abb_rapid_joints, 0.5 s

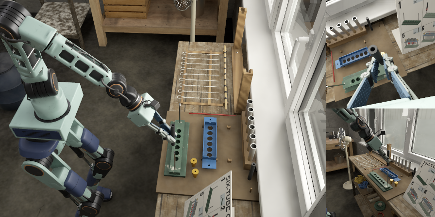R joints 73 15 60 127 -41 10 -153, 540 -136 1068, 61 -8 -79, -12 -99 0, 15. Torso joints 386. Base. Camera 637 -850 2017, -11 66 -74, 99 12 -4
MoveAbsJ [73.3,15.4,60.3,126.8,-41.2,9.6,-152.7], vmax, fine, tool0;
g_MoveTo 15.0;
Set_torso [386.0];
Set_base [0.0,0.0,0.0];

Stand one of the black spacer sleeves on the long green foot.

MoveAbsJ [49.2,15.6,33.8,128.5,-50.4,1.3,-142.2], vmax, fine, tool0;
g_MoveTo 8.1;
Set_base [0.0,0.2,0.0];
